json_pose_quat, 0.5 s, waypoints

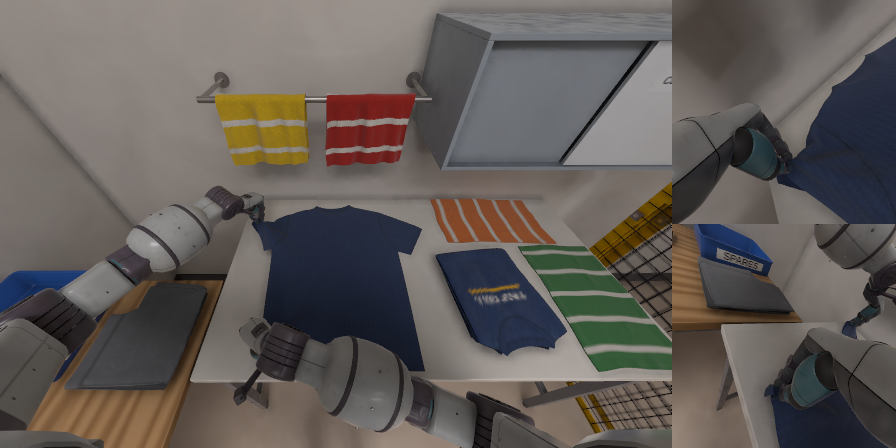R 323 202 45, -4 4 -100, 74 67 0, 0, tips 17 47 153, 30 60 154, 6 64 154. L 814 316 72, 14 5 -99, -98 18 -13, 0, tips 20 -51 154, 29 -67 156, 4 -61 155. Base. Head 0 46. Camera 116 0 764, 69 0 -72, 0 -100 0
{"right": {"position": [0.323, 0.202, 0.045], "rotation": [0.028, -0.405, -0.914, -0.011], "gripper": 0.000, "thumb": [0.017, 0.047, 0.153], "index": [0.030, 0.060, 0.154], "middle": [0.006, 0.064, 0.154]}, "left": {"position": [0.814, 0.316, 0.072], "rotation": [0.069, -0.640, 0.765, -0.024], "gripper": 0.000, "thumb": [0.020, -0.051, 0.154], "index": [0.029, -0.067, 0.156], "middle": [0.004, -0.061, 0.155]}, "base": [0.000, 0.000, 0.000], "head": [-0.002, 0.804]}

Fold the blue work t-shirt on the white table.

{"right": {"position": [0.322, 0.211, 0.021], "rotation": [0.003, -0.382, -0.924, 0.001], "thumb": [0.025, 0.081, 0.139], "index": [0.028, 0.038, 0.144], "middle": [0.007, 0.053, 0.149]}, "left": {"position": [0.814, 0.335, 0.021], "rotation": [-0.001, -0.628, 0.779, 0.001], "thumb": [0.025, -0.086, 0.138], "index": [0.029, -0.043, 0.145], "middle": [0.007, -0.049, 0.149]}}
